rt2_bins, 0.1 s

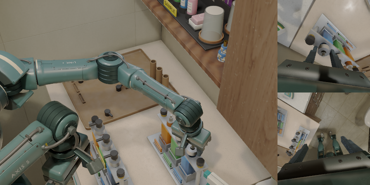R 416 -9 353, 0 0 -100, 0 -100 0, 110. L 602 359 146, 6 24 -97, -97 26 0, 43. Base. Camera 750 -380 1063, -30 67 -67, 92 39 -2

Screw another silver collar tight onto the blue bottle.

0 128 128 128 128 128 128 0 127 128 128 123 129 153 156 128 128 128
